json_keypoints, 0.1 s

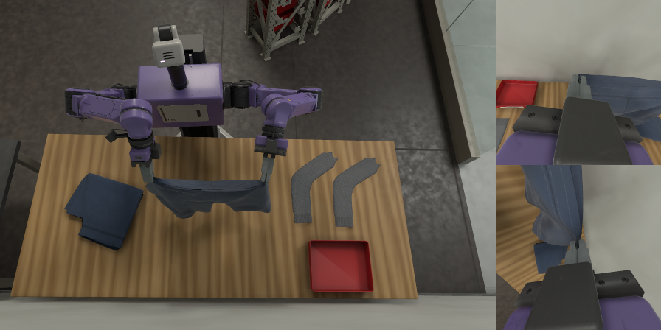R 492 -64 1336, 54 -4 -84, 84 -7 54, 5. L 518 286 1347, 91 -21 -37, -22 -98 1, 3. Base. Camera 792 180 2274, -32 6 -94, 7 100 4
{"right": {"points": [426.6, -58.8, 1436.6, 481.4, -62.8, 1329.2, 502.1, -64.4, 1342.6]}, "left": {"points": [409.4, 311.1, 1391.4, 515.7, 274.8, 1347.6, 520.8, 297.4, 1347.4]}, "base": [0.0, 0.0, 0.000]}

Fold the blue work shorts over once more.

{"right": {"points": [422.9, -60.3, 1438.2, 475.2, -64.9, 1329.6, 495.7, -66.4, 1342.2]}, "left": {"points": [399.4, 296.7, 1391.6, 509.8, 277.5, 1347.4, 511.4, 297.4, 1347.4]}}
